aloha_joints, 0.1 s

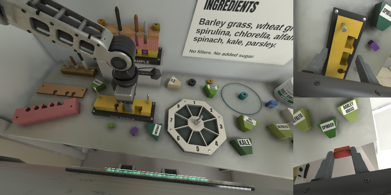R joints 111 122 -108 109 -101 94 -1, 201 -560 122, 0 -1 -100, -17 -99 0, 37. L joints 104 26 -122 118 89 -61 -2, 344 84 83, 1 0 -100, -100 3 -1, 62. Torso joints 418. Base. Head 5 57. Camera 110 6 478, 54 5 -84, 9 -100 0
[1.822, 0.449, -2.133, 2.067, 1.559, -1.069, -0.039, 0.57, 1.943, 2.125, -1.887, 1.910, -1.756, 1.633, -0.022, 0.33, 0.418, 0.000, 0.000, 0.000, 0.088, 0.996]

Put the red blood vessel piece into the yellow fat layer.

[1.853, 0.517, -2.151, 2.142, 1.544, -1.074, 0.165, 0.57, 1.977, 2.065, -1.885, 2.079, -1.717, 1.707, 0.198, 0.00, 0.419, 0.000, 0.000, 0.000, 0.087, 0.996]
